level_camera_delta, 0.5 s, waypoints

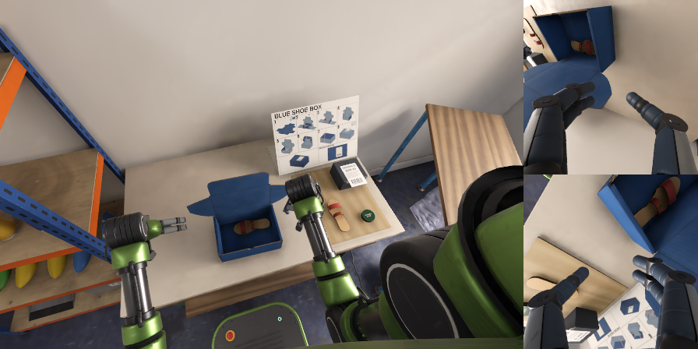R 136 820 377, -17 95 25, -88 -26 39, 62, tips 0 -40 146, 12 39 147, -12 38 147. L -284 751 302, 41 80 43, -89 46 -1, 44, tips 0 31 145, 12 -30 146, -12 -30 146. Base. Head -16 56. Camera 972, 0 83 56, 100 0 0

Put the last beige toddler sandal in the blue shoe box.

R652499561507569512501t500500500i500500500m500500500 L500500501500500500501t500500500i500500500m500500501 B500500500 E500500
